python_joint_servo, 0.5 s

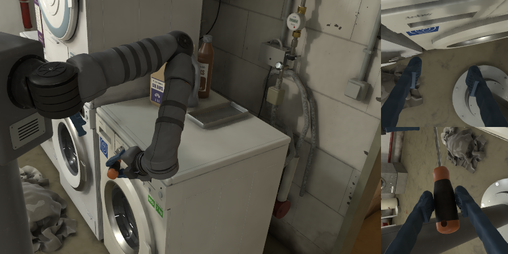R joints 102 19 136 139 45 112 -9, 221 -274 899, 30 78 -55, 20 -62 -76, 32. L joints 86 38 -115 115 -135 57 -158, 483 80 813, 24 -29 -93, -77 -63 0, 70. Camera -561 -825 1575, 81 33 -48, 41 -91 8
right.servo_j([1.772, 0.327, 2.368, 2.420, 0.793, 1.949, -0.161])
right.gripper.move(0.032)
left.servo_j([1.503, 0.667, -2.002, 2.004, -2.348, 0.994, -2.755])
left.gripper.move(0.070)

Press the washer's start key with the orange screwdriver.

right.servo_j([1.582, 0.810, 2.552, 2.351, 0.801, 1.888, -0.184])
right.gripper.move(0.000)
left.servo_j([1.503, 0.665, -2.002, 2.004, -2.347, 0.996, -2.755])
